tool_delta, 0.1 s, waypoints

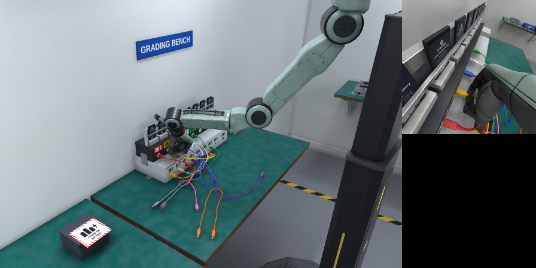R -115 764 1318, -34 94 2, 63 20 75, 0, tips 21 47 128, 25 63 130, 9 54 76, -13 51 67. Base. Camera 860, 1 45 90, 100 -2 0

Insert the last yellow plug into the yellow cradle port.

R501498501500499499504t501492501i499511500m499499510r500496510 B500500500
